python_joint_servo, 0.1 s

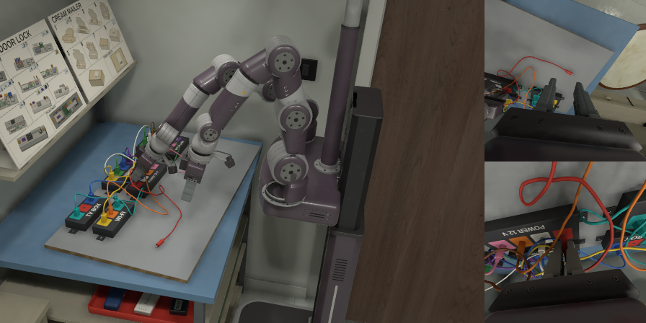R joints -31 52 4 87 -63 21 94, 579 41 82, 53 -5 -84, 9 100 0, 11. L joints 17 1 3 142 8 20 -19, 332 264 202, 24 2 -97, -10 100 0, 36. Torso joints 746. Base. Camera -16 1504 1074, 13 -85 -51, -98 -19 6
right.servo_j([-0.541, 0.907, 0.072, 1.521, -1.108, 0.363, 1.636])
right.gripper.move(0.011)
left.servo_j([0.305, 0.013, 0.054, 2.479, 0.137, 0.358, -0.330])
left.gripper.move(0.036)
torso.move(0.746)
base.move(0.000, 0.000, 0.000)

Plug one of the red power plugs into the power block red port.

right.servo_j([-0.538, 0.918, 0.078, 1.511, -1.120, 0.359, 1.646])
right.gripper.move(0.002)
left.servo_j([0.303, 0.016, 0.054, 2.475, 0.134, 0.359, -0.326])
